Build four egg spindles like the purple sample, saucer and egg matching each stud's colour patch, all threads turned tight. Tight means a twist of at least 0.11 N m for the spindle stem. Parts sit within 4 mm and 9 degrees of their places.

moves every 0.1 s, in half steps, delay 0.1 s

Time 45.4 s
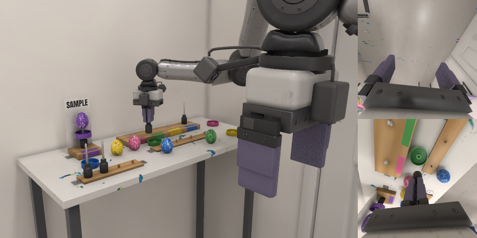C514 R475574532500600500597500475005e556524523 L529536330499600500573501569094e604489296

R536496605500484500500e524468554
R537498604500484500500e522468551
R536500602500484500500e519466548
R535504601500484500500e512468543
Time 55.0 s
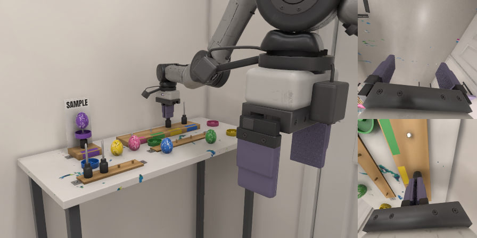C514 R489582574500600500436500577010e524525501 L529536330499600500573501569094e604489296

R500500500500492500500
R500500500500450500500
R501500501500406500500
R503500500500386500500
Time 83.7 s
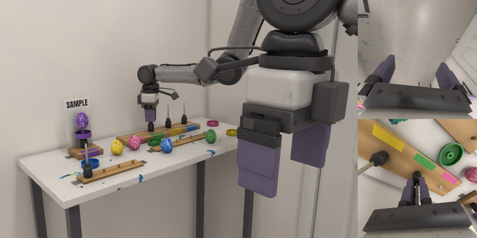C514 R473581559500600500513500401013e545523522 L529536330499600500573501569094e604488296

R500500500500382500500
R500500500500382500500
R500500503500382500500
R500500500500380500500e508470547
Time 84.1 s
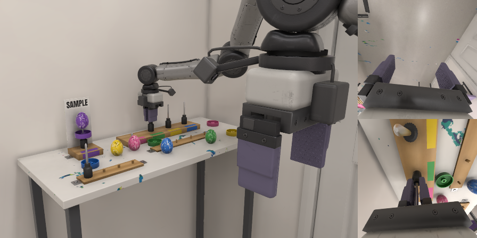C514 R473582559500600500585500447013e548517534 L529536330499600500573501569094e604488296

R500500500497388500487
R500500500497432500500
R499498501500474500500
hold
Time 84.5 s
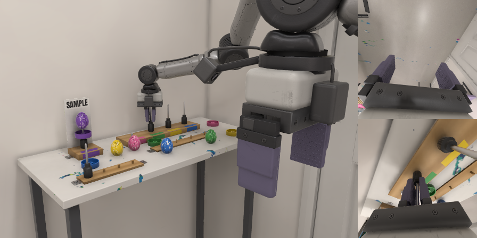C514 R473582559500600500600500499013e549513539 L529536330499600500573501569094e604488296

R501500499
hold
R500500500500510500500
R500500500500550500500
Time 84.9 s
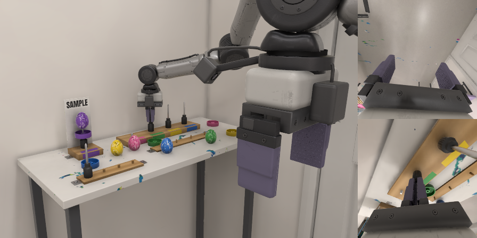C514 R473582559500600500600500498005e549513539 L529536330499600500573501569094e604488296

R500500500500594500500
R500500500500616500500e493536450
R500500500500620500500
R500500500500620500500
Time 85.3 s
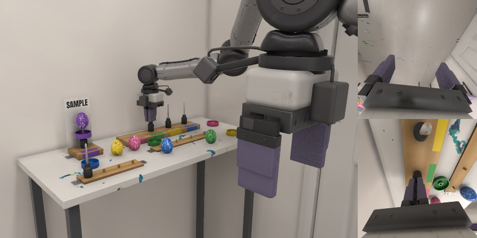C514 R472582559500600500576500435005e548518533 L529536330499600500573501569094e604489296

R501500499500618500500
R501500499500618500500e479524444
R501500499500620500500
R501500499500620500500
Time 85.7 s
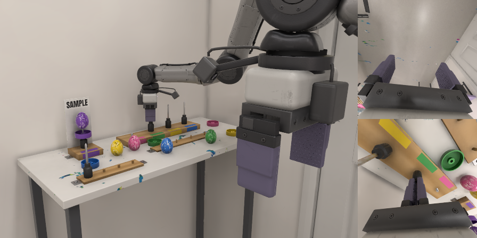C514 R472582559500600500497500400005e544524522 L529536330499600500573501569094e604489296

R501500499500618500500
R501500499500618500500
R501500499500620500500
R501500499500620500500
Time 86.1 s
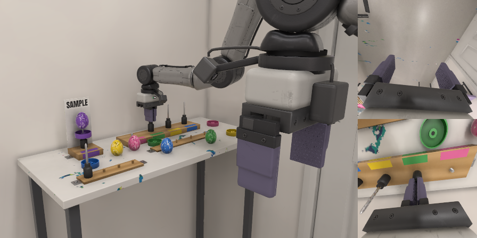C514 R473582559500600500414500448005e536527508 L529536330499600500573501569094e604489296

R500500497500620500500
R500500497500618500500
R500500497500618500500
R500500497500618500500
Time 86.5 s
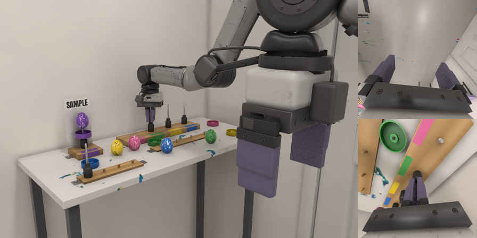C514 R473582559500600500403500524005e529527500 L529536330499600500573501569094e604489296

R500500497500610500510
R500500497500570500508
R500500497500526500500
hold
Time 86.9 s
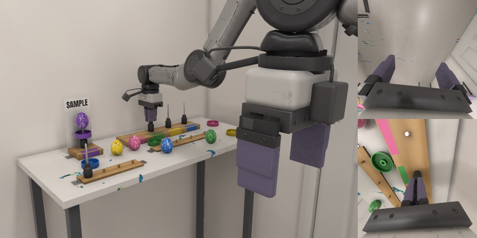C514 R473582559500600500437500577013e520524493 L529536330499600500573501569094e604489296

R499500501500492500500
R499498501500450500500
R499498501500406500500
R501500501500384500500
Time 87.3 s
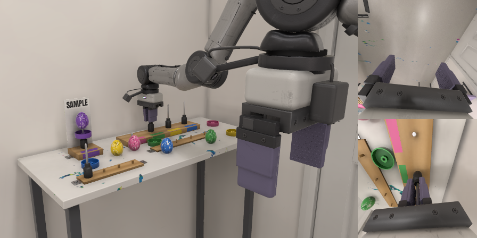C514 R473582559501600500414500551013e524525496 L529536330499600500573501569094e604489296

R501500501500380500500
R500500500499382501500
R500500500499382501500
R499500501500380500500
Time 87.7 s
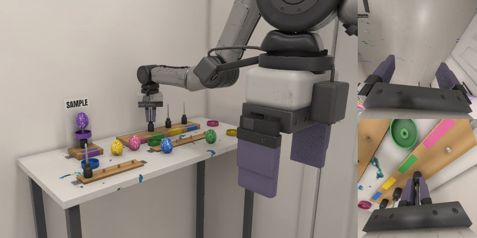C514 R473582559500600500407500464013e534527505 L529536330499600500573501569094e604489296

R500500500500382500500
R500500500499380501500e534492547
R500500500499380501500
R500500500500382500500
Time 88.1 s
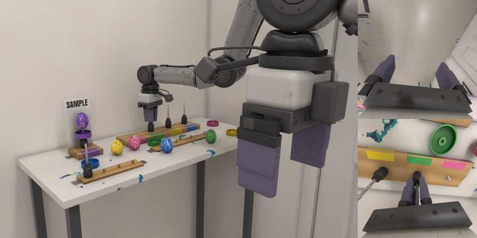C514 R473582559500600500469500405013e542525516 L529536330499600500573501569094e604488296

R500500500500382500500
R500500500500382500500
R499500501499382501500
R500498500499382501500e515474549
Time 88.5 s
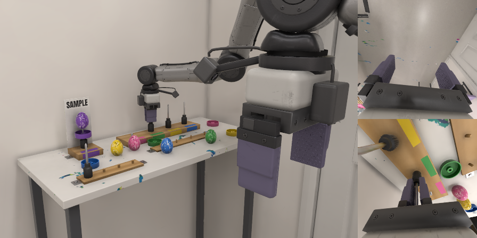C514 R473582559500600500555500416013e547520528 L529536330499600500573501569094e604489296

R501498501500382500500
R500500500500380500500
R500500500500390500487
R500500500500432500500e502484523
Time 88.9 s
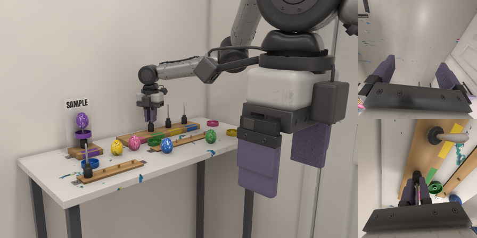C514 R473582559500600500598500478013e549515536 L529536330499600500573501569094e604488296

R500500500500474500500
hold
hold
hold
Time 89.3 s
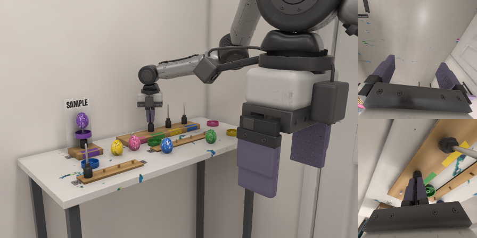C514 R473582559500600500600500499005e549513539 L529536330499600500573501569094e604489296

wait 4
R501498501
hold
hold
R501498501500550500500
R501498501500600500500
R501498501500618500500e493534450
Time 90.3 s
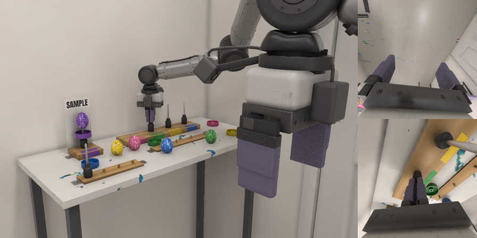C514 R473582559500600500593500464005e549516536 L529536330499600500573501569094e604489296

R501498501500620500500
R501498501500620500500
R501498501500620500500
R501498501500620500500
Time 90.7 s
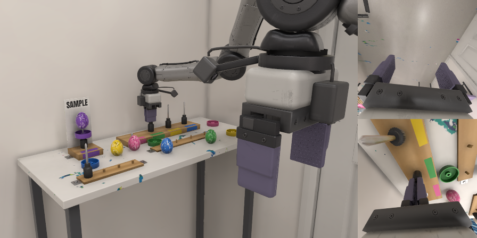C514 R472582559500600500541500409005e546521527 L529536330499600500573501569094e604488296

R503498500500620500500e475524442
R503498500500620500500
R503498500500620500500
R501498499500620500500
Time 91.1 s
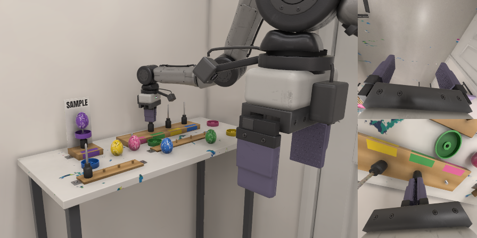C514 R472582559500600500455500411005e541526516 L529536330499600500573501569094e604489296

R501498499500620500500
R501498499500620500500
R501498499500620500500
R501498499500620500500
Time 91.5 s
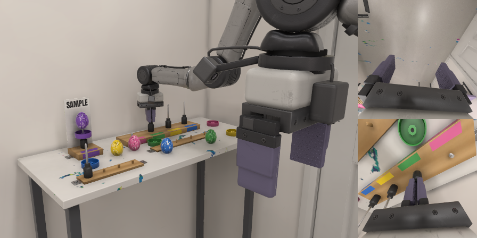C514 R473582559500600500402500479005e533527505 L529536330499600500573501569094e604489296

R500498497500620500500
R500498497500620500500
R500498497500612500510
R500498497500570500508
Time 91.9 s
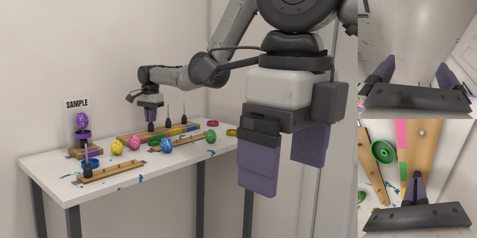C514 R473582559500600500422500563005e523525496 L529536330499600500573501569094e604489296

R499498499500526500500
hold
hold
hold
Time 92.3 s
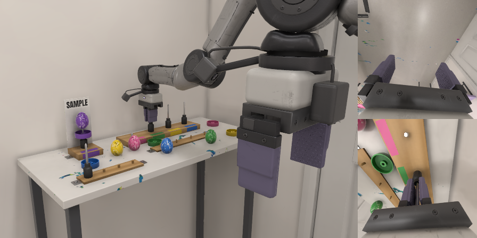C514 R473582559500600500437500578013e520524493 L529536330499600500573501569094e604489296

R500500500500490500500
R500500500500450500500
R501500501500406500500
R501500501500384500500
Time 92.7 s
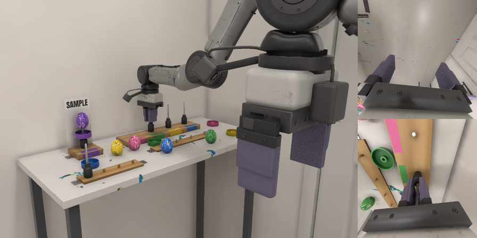C514 R473582559500600500419500559013e521525494 L529536330499600500573501569094e604489296

R500500500500382500500
R500500500500382500500
R500500500499382501500
R500500500499382501500
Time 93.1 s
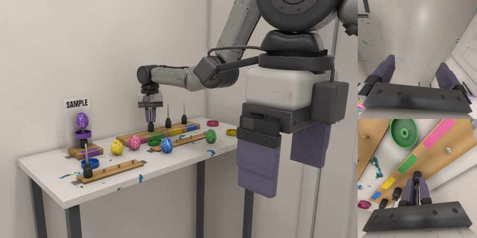C514 R473582559500600500407500464013e534527505 L529536330499600500573501569094e604489296

R500500500500380500500
R500500500500380500500
R500500500500382500500
R500498500499382501500
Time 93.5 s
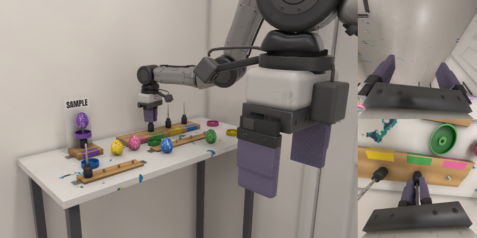C514 R473582559500600500459500409013e540526514 L529536330499600500573501569094e604489296

R501498501499380501500e523482549
R500500503500380500500
R499500501500382500500
R500500500500382500500
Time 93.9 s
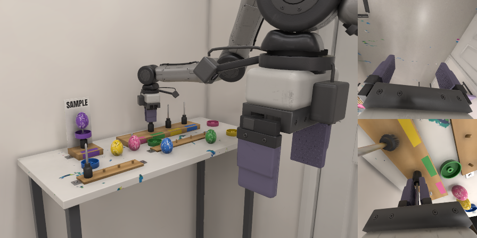C514 R473582559500600500545500411013e546522525 L529536330499600500573501569094e604488296

R500500500500380500500
R500500500500382500500e508470547
R500498500500390500487
R500500500499430499500
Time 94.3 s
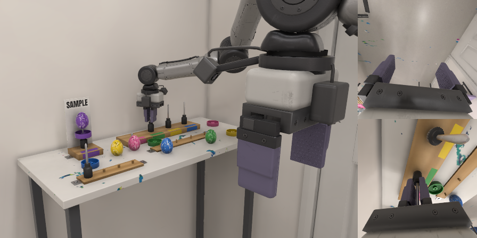C514 R473582559500600501599500488013e549514538 L529536330499600500573501569094e604489296

R500500500
R499500499499498501500
hold
hold
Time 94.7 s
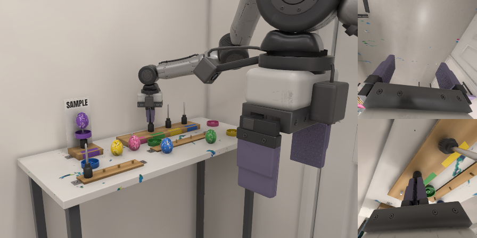C514 R473582559500600500600500498005e549513540 L529536330499600500573501569094e604488296

R501500499500508500500
R501500499500550500500
R500500500500594500500e496530460
R500500500500614500500
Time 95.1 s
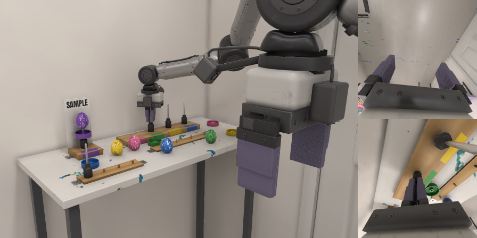C514 R473582559500600500596500474005e549514538 L529536330499600500573501569094e604489296

R499500499499618501500
R499500499499620501500
R499500499500622500500
R500500500499620501500e477526442
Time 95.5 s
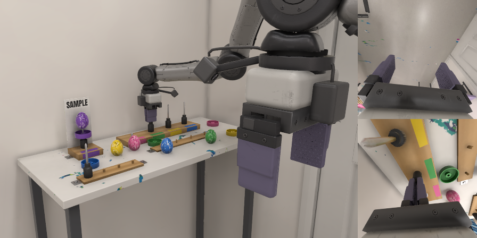C514 R473582559500600500541500409005e547521528 L529536330499600500573501569094e604489296

R500500500499620501500
R500500500500620500500
R500500500500620500500
R500500500500620500500
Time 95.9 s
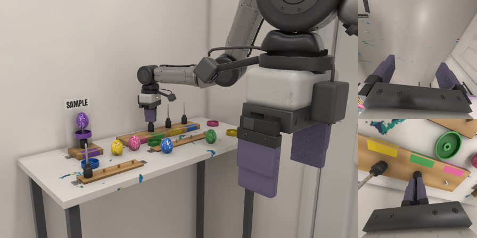C514 R473582559500600500445500416005e540526513 L529536330499600500573501569094e604489296

R500500500500620500500
R500500500500620500500
R500500500501620501500
R500500500500618500500
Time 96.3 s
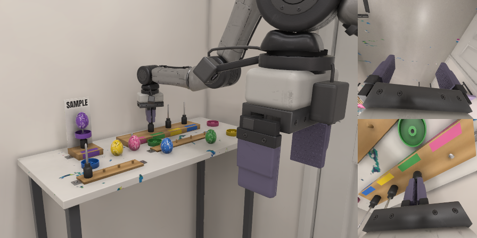C514 R473582559500600500400500491005e531527503 L529536330499600500573501569094e604489296

R500500500500618500500
R500500500500618500500
R500500500500612500520
R500500500500570500500
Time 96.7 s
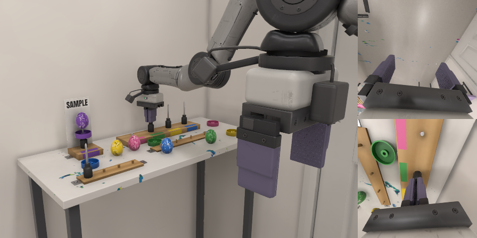C514 R473582559500600500422500562005e524525496 L529536330499600500573501569094e604489296

R500500500500526500500
hold
hold
hold
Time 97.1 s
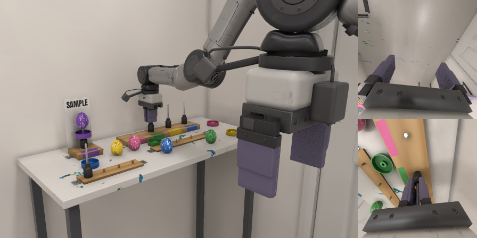C514 R473582559500600500437500578021e520524493 L529536330499600500573501569094e604489296

hold
hold
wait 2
R501500501500450500500
R501500501500400500500
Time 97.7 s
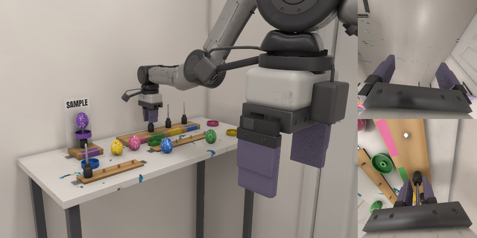C514 R472582559500600500427500568025e522525495 L529536330499600500573501569094e604489296

R503500500500382500500
R500500500500382500500
R499500499500380500500
R500500500499382501500
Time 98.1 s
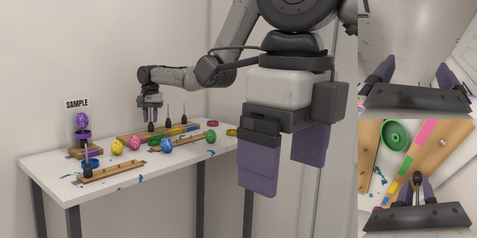C514 R473582559500600501401500486025e532527503 L529536330499600500573501569094e604489296

R500500500499382501500
R500502500500380500500
R500500500500380500500
R500500500500382500500e529488547
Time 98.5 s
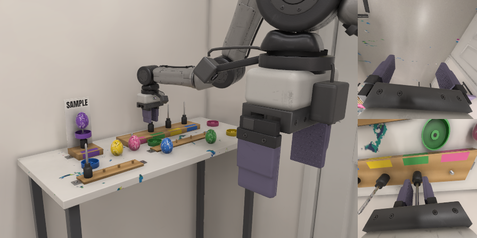C514 R473582559500600500449500414025e540526514 L529536330499600500573501569094e604489296

R500500500500382500500
R500500500499382501500
R501500501497382500500
R501500501500382500500
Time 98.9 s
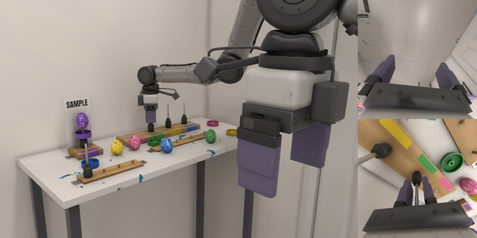C514 R473582559500600500535500406025e546522525 L529536330499600500573501569094e604488296

R499500501500382500500e515476549
R500500500500382500500
R500500500500380500500
R500500500500388500500
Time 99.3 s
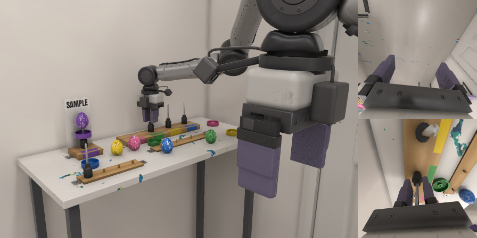C514 R473583559500600500595500468025e549516536 L529536330499600500573501569094e604489296

R500502500500430500500
R500504500499476501483
hold
hold
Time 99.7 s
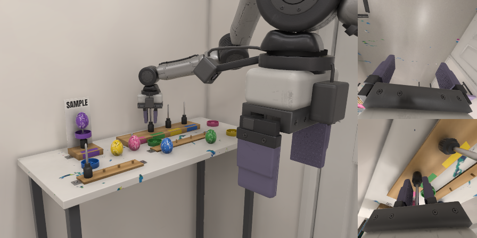C514 R473583559500600500600500499025e549513540 L529536330499600500573501569094e604489296

hold
hold
hold
hold
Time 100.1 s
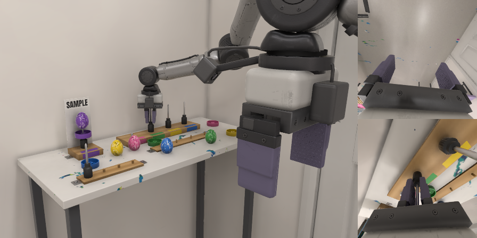C514 R473583559500600500600500498014e549513540 L529536330499600500573501569094e604489296

hold
R500500500499508499500
R500500500499548499500e497516476
R500500500500594500500
R500500500501614499500
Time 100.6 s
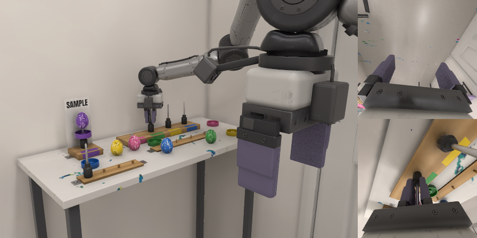C514 R473583559500600499597500474014e548516535 L529536330499600500573501569094e604489296

R500500500500620500500
R500500500500618500500e486530445
R500500500500620500500
R500500500500620500500
